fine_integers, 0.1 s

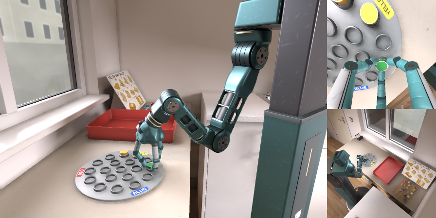R 169 395 848, 0 0 -100, -67 -74 0, 29, tips 0 -22 152, 20 12 153, -20 11 152. Base. Camera -394 735 1239, 79 -55 -27, -58 -82 -1
16880,39515,84846,29280,-11355,12,2874,0,-2179,15250,2022,1167,15259,-1981,1144,15248,0,0,0

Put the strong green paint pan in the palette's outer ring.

16880,39527,84935,29280,-11354,13,3314,0,-2482,15249,2272,1317,15258,-2231,1294,15246,5,0,-4
